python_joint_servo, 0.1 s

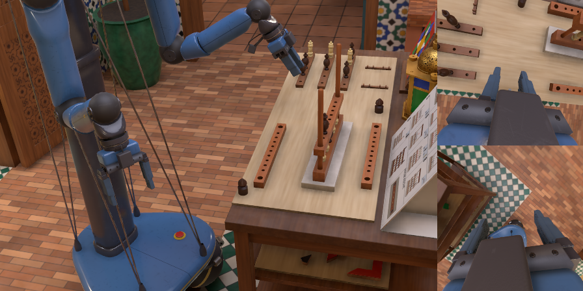R joints 23 -4 127 0 -106 0, 416 -358 968, 27 -11 -96, -39 -92 0, 94. L joints 23 -1 122 4 -90 -5, 493 372 987, 51 14 -85, 28 -96 0, 39. Torso joints 741. Base. Camera 1334 -1190 1890, -50 66 -55, 83 56 -8
right.servo_j([0.402, -0.067, 2.208, 0.001, -1.843, 0.004])
right.gripper.move(0.094)
left.servo_j([0.394, -0.011, 2.131, 0.064, -1.563, -0.095])
left.gripper.move(0.039)
torso.move(0.741)
base.move(0.000, 0.000, 0.000)

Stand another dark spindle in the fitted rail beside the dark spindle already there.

right.servo_j([0.401, -0.067, 2.208, 0.001, -1.843, 0.004])
left.servo_j([0.550, -0.024, 2.117, 0.140, -1.550, -0.231])
